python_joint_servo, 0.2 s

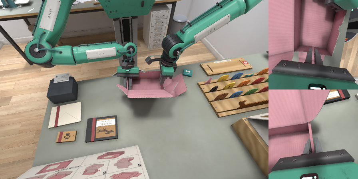R joints 58 26 -100 119 23 -98 105, 460 -76 18, 52 -16 -84, -17 -98 8, 14. L joints 94 31 -121 113 82 -59 -19, 475 109 66, -1 -5 -100, -98 21 0, 9. Torso joints 699. Base. Camera 881 -108 579, -59 10 -80, 19 98 -2
right.servo_j([1.012, 0.459, -1.740, 2.073, 0.401, -1.705, 1.831])
right.gripper.move(0.014)
left.servo_j([1.637, 0.534, -2.119, 1.972, 1.429, -1.028, -0.324])
left.gripper.move(0.009)
torso.move(0.699)
base.move(0.000, 0.000, 0.000)

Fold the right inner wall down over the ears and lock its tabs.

right.servo_j([1.002, 0.468, -1.771, 2.059, 0.346, -1.691, 1.841])
left.servo_j([1.619, 0.528, -2.128, 1.956, 1.425, -1.020, -0.328])
left.gripper.move(0.013)
torso.move(0.697)
